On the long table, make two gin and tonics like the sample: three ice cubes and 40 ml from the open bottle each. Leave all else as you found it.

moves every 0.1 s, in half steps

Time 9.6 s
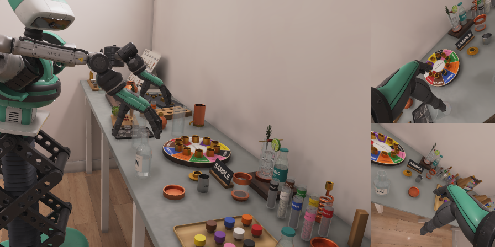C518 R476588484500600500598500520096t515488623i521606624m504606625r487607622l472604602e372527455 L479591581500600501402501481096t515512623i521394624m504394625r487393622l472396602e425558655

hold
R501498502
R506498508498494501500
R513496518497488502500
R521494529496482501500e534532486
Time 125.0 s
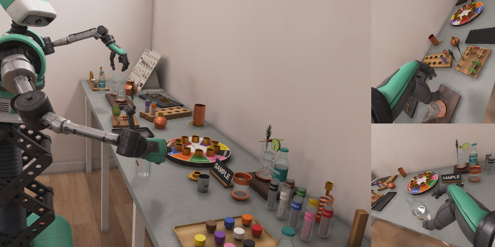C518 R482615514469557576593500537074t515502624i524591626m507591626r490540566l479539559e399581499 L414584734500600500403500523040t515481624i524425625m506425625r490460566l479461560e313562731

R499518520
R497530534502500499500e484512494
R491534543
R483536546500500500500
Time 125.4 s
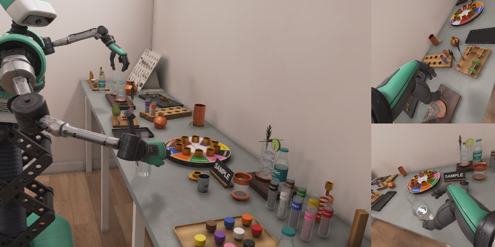C518 R481620521470557576593500537074t515502624i524591626m507591626r490540566l479539559e395584498 L414584734500600500403500522040t515481624i524425625m506425625r490460566l479461560e313562731

R482536547
R483530542
R488522531
R492516520t500505500i500497500m500496500
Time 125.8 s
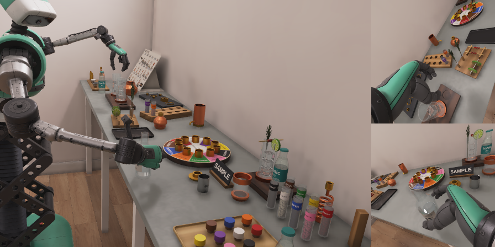C518 R478627530470557576593500537074t515502624i524591626m507591626r490540566l479539559e390587496 L414584734500600500403500522040t515481624i524425625m506425625r490460566l479461560e313562731

R496508512m500495500
Rt500505500i500497500m500495500
R500500500t500505500i500497500m500495500
Ri500496500m500495500
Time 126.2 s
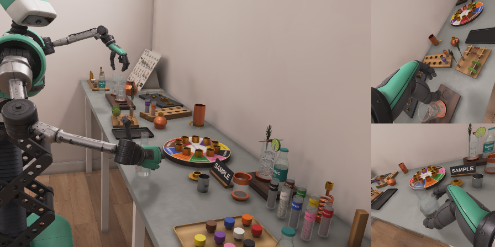C518 R477628531470557576593500537063t515508624i524587626m507585626r490540566l479539559e389588496 L414584734500600500403500522040t515481624i524425625m506425625r490460566l479461560e313562731

R500500500t500504500m500495500
Rt500504500i500496500m500495500
Rt500504500i500496500m500494500
Rt500504500i500496500m500494500
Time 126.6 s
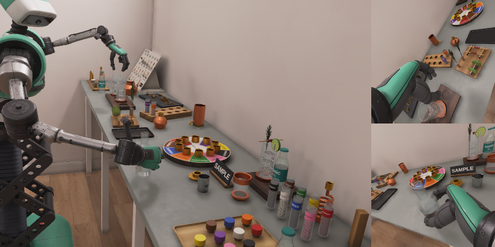C518 R477628531470557576593500537054t515512624i524582626m507579626r490540566l479539559e389588496 L414584734500600500403500522040t515481624i524425625m506425625r490460566l479461560e313562731

Rt500499500i500496500m500499500
Ri500495500m500500499
Ri500495500
Rt500509499i500497499m500494498r500500499
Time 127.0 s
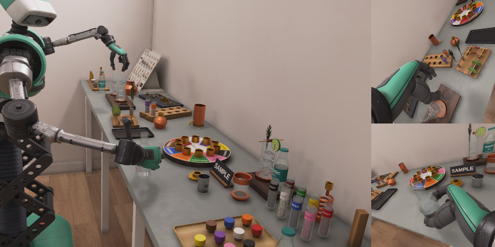C518 R477628531470557576593500537053t515511624i524578626m507579625r490540566l479539559e389588496 L414584735500600500403500522040t515481624i524425625m506425625r490460566l479461560e313562731

R498492501t501521498i499493499m499489498r500500497l500500498
R498474501t502530494i499487497m499486496
R501456509498500497500t503530494m500485496r500500497l501500497
R507452527496504491500t504530494i499485498m500483496r500500497
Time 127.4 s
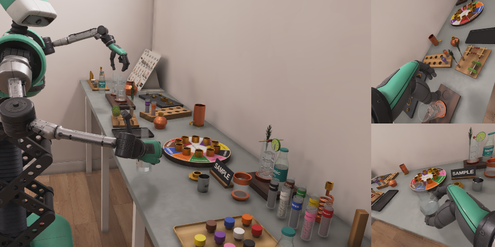C518 R478622533471559576593499537049t514514624i524577625m506578625r490540563l479539557e388586495 L414584734500600500403500522040t515481624i524425625m506425625r490460566l479461560e313562731

R511454551491506484500r500500497l501501498
R519456575488508479500t504530493r500500497l500500498e484486487
R525456590487510475500r500500497l500500498e490484490
R528460595486510473500e500482493
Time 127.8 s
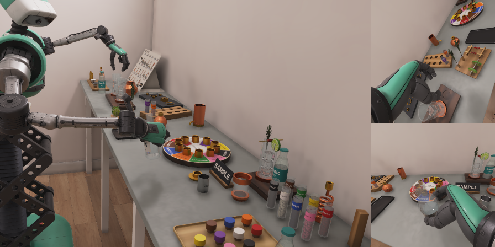C518 R483614549486569571594486531048t515514624i524577626m506577626r490540559l479540554e385583492 L414584734500600500403500522040t515481624i524425625m506425625r490460566l479461560e313562731

R529460597485512472500r500501497l500501498e511474495
R532462597486512470500e527454496
R531464593486512470500e539442500
R532470583486512473500r499501499l500501499e541466510
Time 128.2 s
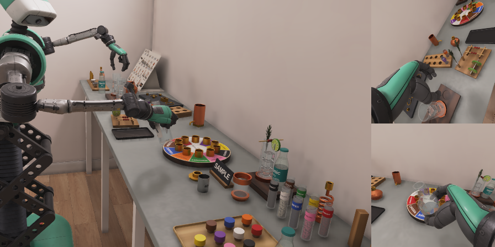C518 R490607570507577563592470527048t515513624i524577626m506577626r490541557l479541552e390574491 L414584734500600500403500522040t515481624i524425625m506425625r490460566l479461560e313562731

R533472577487510475500e539514524
R535470578486510473500e539552538
R538472581486512473500r500502499l500501499
R537468587486512470500
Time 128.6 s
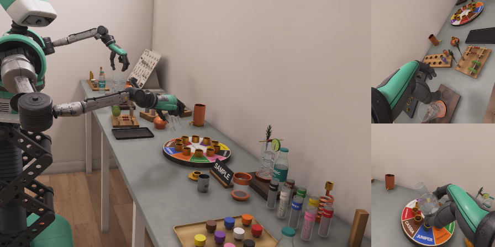C518 R498602587526580554586456524048t516513624i524577626m506577626r490543556l478542551e399582499 L414584734500600500403500522040t515481624i524425625m506425625r490460566l479461560e313562731

R531464593485512469500
R519462589485514472500
R505464580487512475500
R498470563489508478500
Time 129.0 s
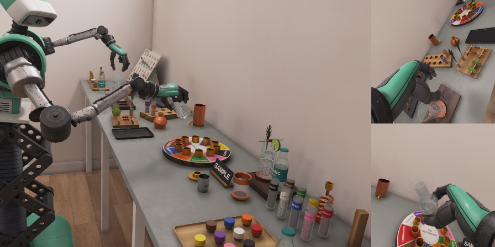C518 R502595604544578544579443523048t516513624i524577626m506577626r490543556l478542551e407597516 L414584735500600500403500522040t515481624i524425625m506425625r490460566l479461560e313562731

R497478544491506484500
R499488523t500530493m500485495 L499498498
R500494507500502497500
R500496500
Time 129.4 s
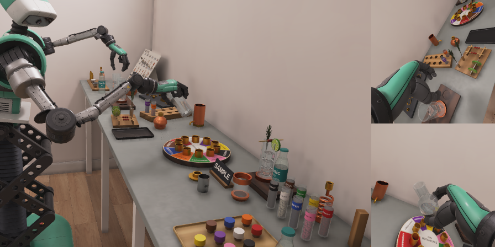C518 R502592610550576540575438523048t515513624i524577626m507577626r490543556l478542551e409600522 L414584734500600500403500522040t515481624i524425625m506425625r490460566l479461560e313562731

hold
R499496498499500498500
B501501504
B502504513
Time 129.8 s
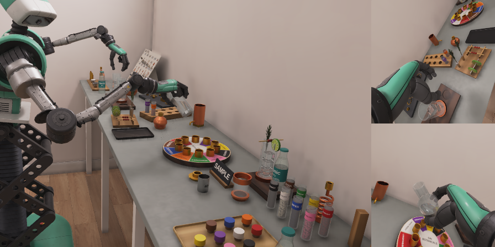C518 R502592610551576540575438523048t515513624i524576626m507577625r490543556l478542551e409600523 L414584735500600500402500522040t515481624i524425625m506425625r490460566l479461560e313562731

B504508524
B506511535
B508514546
R498498504 B510517555
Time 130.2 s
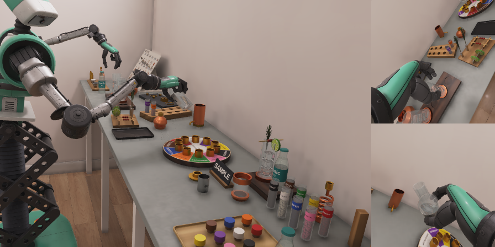C518 R501592633546576545572438531048t515513624i524576626m507577625r490543556l478542551e417600536 L400584748500600500401500512040t515481624i524425625m506425625r490460566l479461560e300562734

B511520563
B512522569
B512524574
B512525577
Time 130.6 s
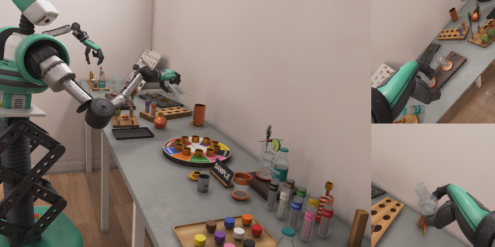C518 R490593685534576554563438547048t515513624i524576626m507577625r490543556l478542551e429600567 L365584773500600500401500488040t515481624i524425625m506425625r490460566l479461560e274562736

B513525578
B513524577
B512523574
B511522570
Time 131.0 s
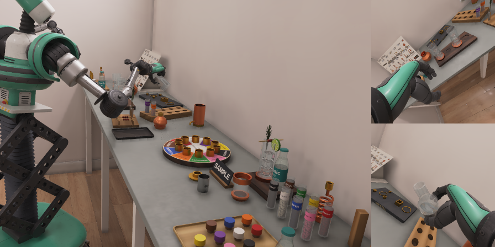C518 R467593732521577561551438560048t515513624i524576626m507577625r490543556l478542551e435600604 L325584789500600500406500466040t515481624i524425625m506425625r490460566l479461560e245562732

B511520564
Rt503531493 B510518557
B508515548
B506512538
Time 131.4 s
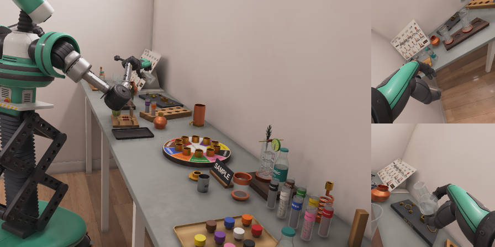C518 R444592762511577563540438568048t516513624i524577626m507576625r490543556l478542551e434600632 L295584795500600500413500451040t515481624i524425625m506425625r490460566l479461560e224562725

B505508527
B503505516
hold
hold
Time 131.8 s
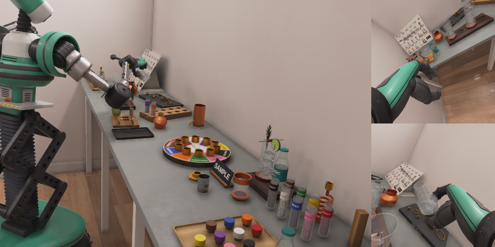C518 R438592768509576564537438569048t516513624i524577626m507576625r490543556l478542551e432600640 L288584795500600500415500448040t515481624i524425625m506425625r490460566l479461560e218562721

hold
hold
hold
R501508492500508500500 L522508499500504497500
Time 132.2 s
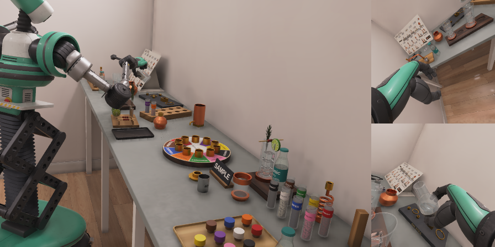C518 R438592768508576564537438569048t516513624i524577626m507576625r490543556l478542551e433600640 L288584795500600500415500448040t515481624i524425625m506425625r490460566l479461560e218562722

R506522484500514500500 L548514495502506496500
R505528479500518500500 L573522492503508493500
R501530477500520500500 L590526493504512492500
R488530479500522500500 L596530494504512492500
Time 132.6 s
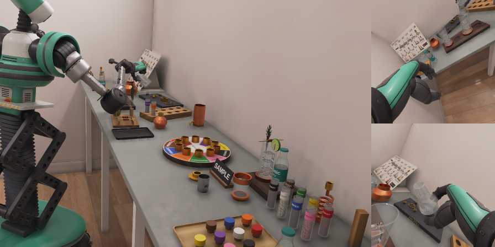C518 R439599763518576562547438563048t516513624i524577626m507576625r490543556l478542551e428606638 L306589794505600502411505455040t515481624i524425625m506425625r490460566l479461560e223566726

R475530486500520500500 L596530494503512490500
R475526488500518500500 L593530493503512490500
R483520490499514498500t501531493 L593532493503512490500
R493510493 L595530492503512490500e550522526
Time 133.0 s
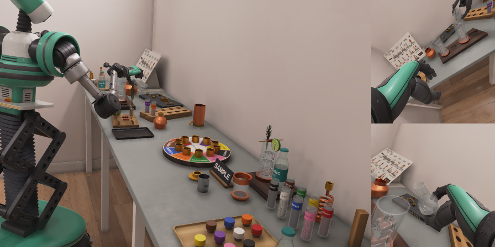C518 R435605761525576559554438557048t516513624i524577626m507576625r490543556l478542551e421613638 L327596793512599503408512463040t515481624i524425625m506425625r490460566l479461560e234572733

R498502497500502500500 L596528494505512489500e555520525
L597528492506512491500e558524523
L595532492504512492500e563526519
L593530493503512490500e564524518
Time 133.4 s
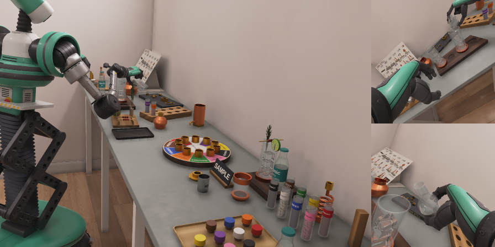C518 R435605760525577559555438556048t516513624i524576626m507576625r490543556l478542551e421613638 L346602792517598504406518471040t515481624i524425625m506425625r490460566l479461560e247577739

L591530494503512490500
L583526493504510492500
L571520494504508492500
L551516496503506493500
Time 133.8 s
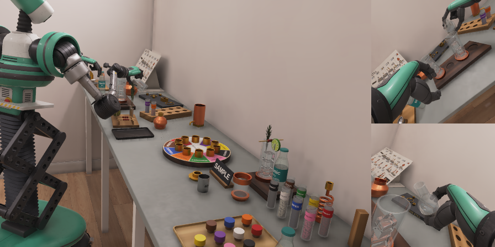C518 R435605760525577559555438557048t516513624i524576626m507576625r490543556l478542551e421613638 L366608791524597504405524480040t515481624i524425625m506425625r490460566l479461560e261582741

L533512499502504496500
L516504498
hold
hold
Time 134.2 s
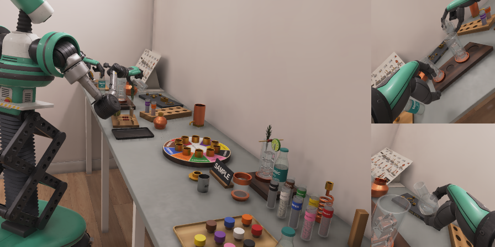C518 R435605760525577559555438557048t516513624i524576626m507576625r490543556l478542551e421613638 L369609791525597505405526481040t515481624i524425625m506425625r490460566l479461560e265583741

hold
hold
hold
R503496498498500487500
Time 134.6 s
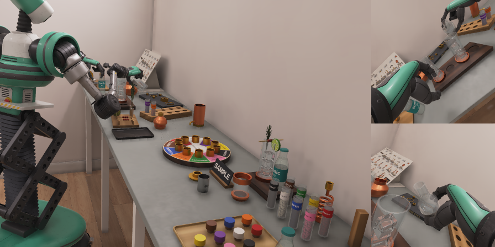C518 R435605760526576559554438557048t516513624i524576626m507576625r490543556l478542551e421613638 L369609791525597505405526481040t515481624i524425625m506425625r490460566l479461560e265583741

R505496497496500473500
R505496497495500469500
R503496498495500469500
R502494499495500469500
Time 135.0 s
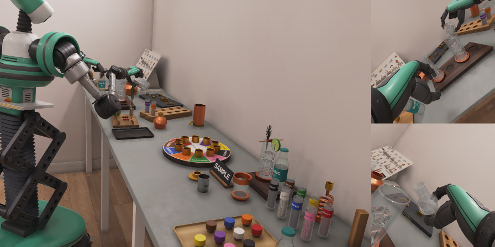C518 R437604760543570557539429559048t516513624i524576626m507576625r490543556l478542551e422613637 L369609791525597505405526481040t515481624i524425625m506425625r490460566l479461560e264583741

R502492499495500469500
R502486499496500471500
R499484498495500472500e512488499
R497482500496500473500
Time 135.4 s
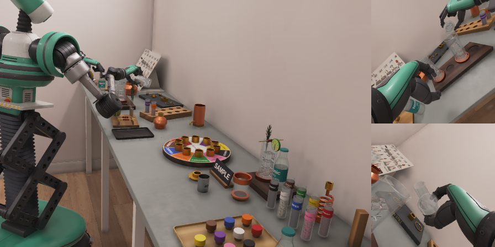C518 R438601760557561554522424561048t516513624i524576626m507576625r490543556l478542551e423611637 L369609791525597505405526481040t515481624i524425625m506425625r490460566l479461560e264583741

R497482500497500478500
R497486500496500483500
R497488500498500487500
R499492498
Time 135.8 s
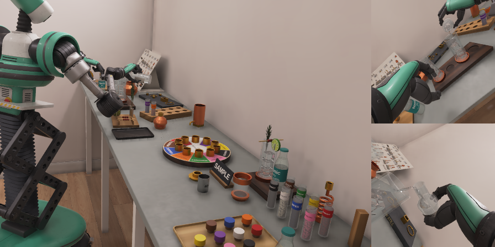C518 R438599760564555553513423563048t516513624i524576626m507576625r490543556l478542551e424610637 L369609791525597505405526481040t515481624i524425625m506425625r490460566l479461560e265583741

hold
R499496498499500498500
hold
hold
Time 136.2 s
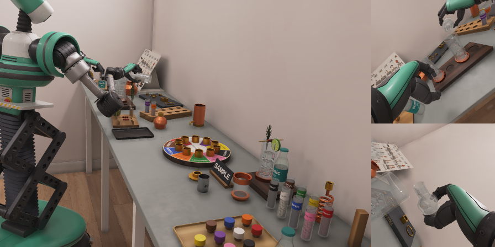C518 R438599760565555553513424563048t516513624i524576626m507576625r490543556l478542551e424610637 L369609791525597505405526481040t515481624i524425625m506425625r490460566l479461560e265583741

R499496498502500499500
hold
hold
R499496498499500498500
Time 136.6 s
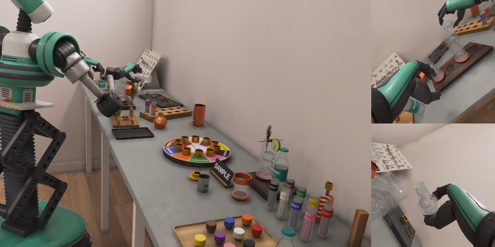C518 R438598760565554553513423563048t516513624i524576626m507576625r490543556l478542551e424610637 L369609791525597505405526481040t515481624i524425625m506425625r490460566l479461560e265583741

hold
hold
R500498500500500497500t500531493
hold
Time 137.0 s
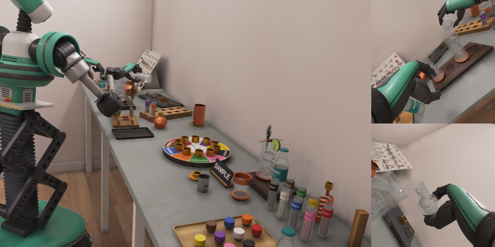C518 R438598760566553553511423563048t515513624i524576626m507576625r490543556l478542551e424610637 L369609791525597505405526481040t515481624i524425625m506425625r490460566l479461560e265583741

R497496500
hold
R499498498
R502508499501500512500
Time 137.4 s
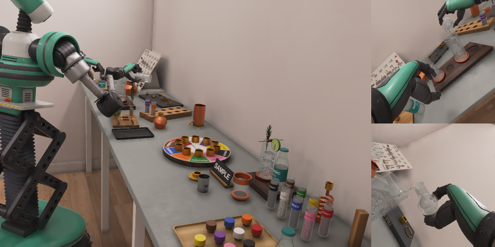C518 R438598760565554553512423563048t515513624i524576626m507577625r490543556l478542551e424610637 L369609791525597505405526481040t515481624i524425625m506425625r490460566l479461560e265583741

R502516499504500527500
R502518499506500533500
R500518497506500530500
R499512498506500530500
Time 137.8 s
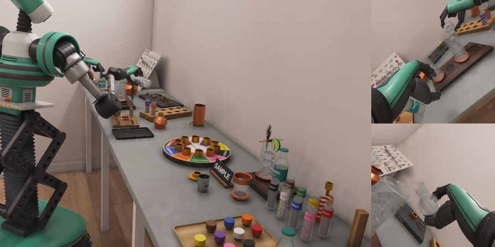C518 R438603760551566555530426560048t515513624i524576626m507577625r490543556l478542551e422612637 L369609791525597505405526481040t515481624i524425625m506425625r490460566l479461560e265583741

R497506500506500533500e500500500
R494502499506500533500
R494500499505500531500
R493500500505500531500
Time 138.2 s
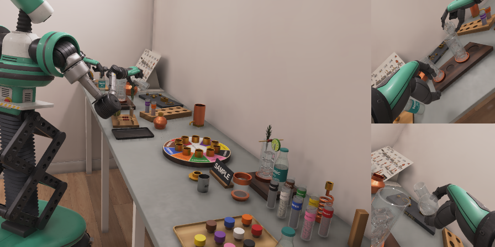C518 R436605760536573558545432558048t514513624i524576626m507577625r490543556l478542551e421612637 L369609791525597505405526481040t515481624i524425625m506425625r490460566l479461560e265583741

R493500500505500528500
R494500499503500518500
Rt503531493i498487497
hold
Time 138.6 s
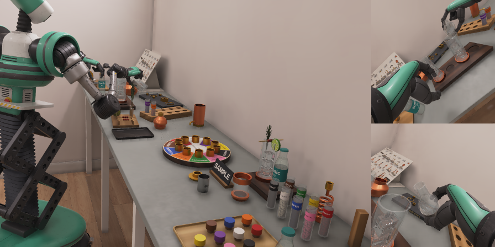C518 R435605760525576559555438556048t515513624i524576625m507577625r490543556l478542551e420613638 L369609791525597505405526481040t515481624i524425625m506425625r490460566l479461560e265583741

hold
hold
hold
hold
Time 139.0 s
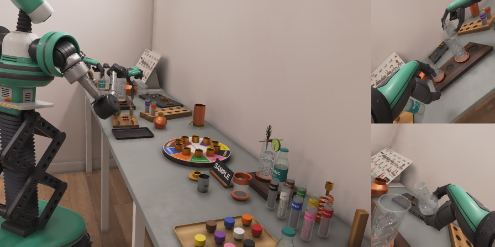C518 R435605760525576559554438556048t515513624i523576625m507577625r490543556l478542551e420613638 L369609791525597505405526481040t515481624i524425625m506425625r490460566l479461560e265583741

hold
hold
hold
hold
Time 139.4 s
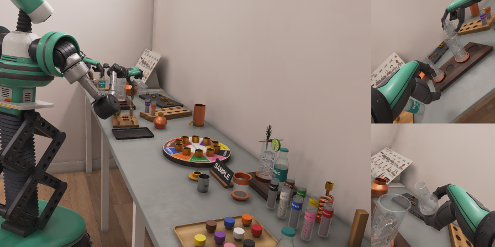C518 R435605760525576559554438556048t515513624i523576625m507577625r490543556l478542551e420613638 L369609791525597505405526481040t515481624i524425625m506425625r490460566l479461560e265583741

hold
hold
hold
hold
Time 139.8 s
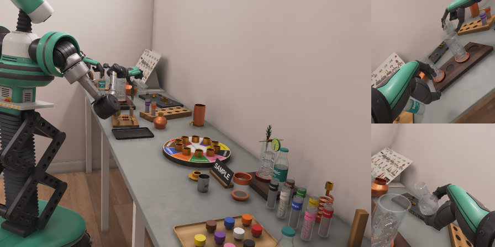C518 R435605760525576559554438556048t515513624i523576625m507577625r490543556l478542551e420613638 L369609791525597505405526481040t515481624i524425625m506425625r490460566l479461560e265583741

hold
hold
hold
hold
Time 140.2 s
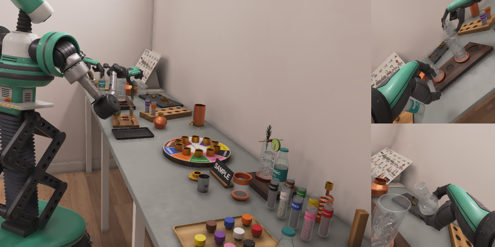C518 R435605760525576559554438556048t515513624i523576625m507577625r490543556l478542551e420613638 L369609791525597505405526481040t515481624i524425625m506425625r490460566l479461560e265583741

hold
hold
hold
hold
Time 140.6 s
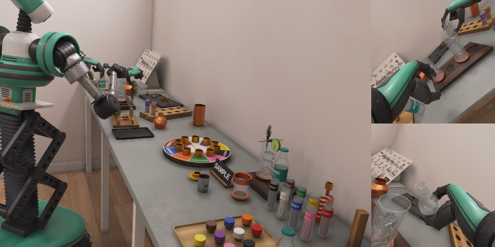C518 R435605760525576559554438556048t515513624i523576625m507577625r490543556l478542551e420613638 L369609791525597505405526481040t515481624i524425625m506425625r490460566l479461560e265583741

hold
hold
R503494498500500486500t501531493m500484494
R506492498498500472500
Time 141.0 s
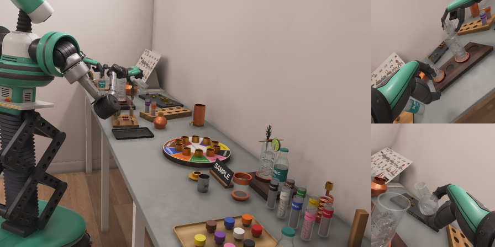C518 R436605760531575559550435557048t515513624i523576625m507576625r490543556l478542551e421613637 L369609791525597505405526481040t515481624i524425625m506425625r490460566l479461560e265583741

R506494498494500467500
R504494499493500466500
R503492498495500465500
R500490497496500466500
